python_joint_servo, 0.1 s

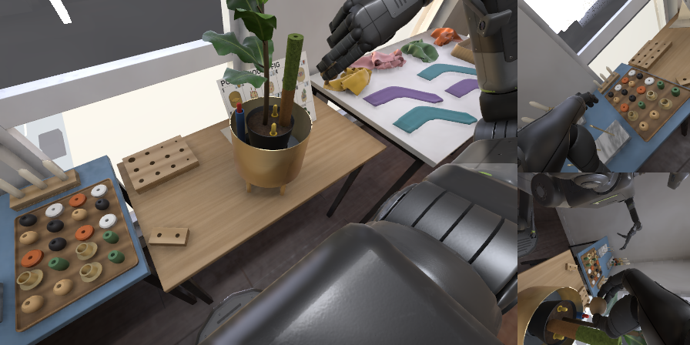R joints -12 79 60 111 131 -96 -78, 295 -383 487, 56 11 -82, -18 98 2, 24, tips 15 26 124, 23 67 125, 6 64 126, -10 43 56, -22 42 51. L joints 101 97 -87 121 89 -65 11, 371 402 339, 0 0 -100, -97 26 0, 96, tips 15 31 112, 21 -124 112, 4 -125 113, -13 -125 110, -29 -121 89. Torso joints 317. Base. Head -36 52. Camera 62 -45 680, 48 -36 -80, -59 -81 1
right.servo_j([-0.204, 1.381, 1.042, 1.943, 2.285, -1.679, -1.364])
right.gripper.move(0.024)
right.move_thumb(0.015, 0.026, 0.124)
right.move_index(0.023, 0.067, 0.125)
right.move_middle(0.006, 0.064, 0.126)
right.move_ring(-0.010, 0.043, 0.056)
right.move_little(-0.022, 0.042, 0.051)
left.servo_j([1.760, 1.689, -1.522, 2.114, 1.553, -1.130, 0.191])
left.gripper.move(0.096)
left.move_thumb(0.015, 0.031, 0.112)
left.move_index(0.021, -0.124, 0.112)
left.move_middle(0.004, -0.125, 0.113)
left.move_ring(-0.013, -0.125, 0.110)
left.move_little(-0.029, -0.121, 0.089)
torso.move(0.317)
base.move(0.000, 0.000, 0.000)
head.move(-0.629, 0.904)

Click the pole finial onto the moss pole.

right.servo_j([-0.226, 1.632, 0.940, 1.687, 2.431, -1.644, -1.521])
right.gripper.move(0.009)
right.move_thumb(0.016, 0.040, 0.121)
right.move_index(0.022, 0.058, 0.123)
right.move_middle(0.007, 0.059, 0.124)
right.move_ring(-0.011, 0.042, 0.056)
right.move_little(-0.021, 0.041, 0.051)
left.move_index(0.021, -0.124, 0.111)
left.move_little(-0.029, -0.121, 0.088)
head.move(-0.627, 0.903)
